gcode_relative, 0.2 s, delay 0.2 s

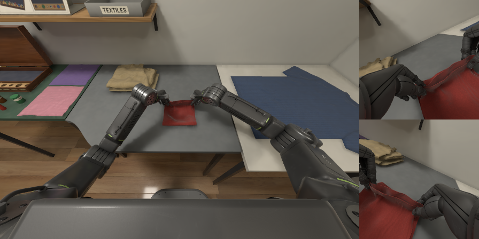R 579 -68 46, 4 35 -94, 100 0 5, 0, tips 13 35 105, 17 45 106, 4 43 106, -11 39 102, -24 40 92. L 579 68 46, 4 -34 -94, -100 0 -4, 0, tips 14 -35 106, 21 -44 106, 2 -39 106, -11 -39 102, -23 -40 91. Base. Head 0 54. Camera 126 0 527, 58 0 -81, 0 -100 0

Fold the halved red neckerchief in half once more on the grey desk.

T1 G91 G1 X5.2 Y-0.2 Z-4.3 A-0.2 B7.0 C-0.1 S0.0
T2 G91 G1 X5.2 Y0.2 Z-4.5 A0.0 B6.9 C0.0 S0.0
